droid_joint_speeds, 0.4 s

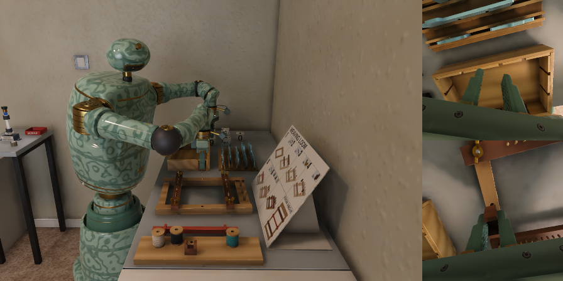R joints 97 14 -87 105 122 -114 110, 441 -3 93, 0 0 -100, 31 -95 0, 17. L joints 99 66 -82 134 129 -115 -85, 396 262 127, 0 0 -100, -19 -98 0, 30. Torso joints 208. Base. Camera 797 -1134 602, -26 91 -32, 96 27 1

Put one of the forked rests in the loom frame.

[-0.11, -0.01, -0.05, -0.02, -0.16, 0.06, -0.03, 1.00, 0.00, 0.00, 0.00, 0.00, 0.00, 0.00, 0.00, 0.73, 0.000, 0.000, 0.000, 0.000]
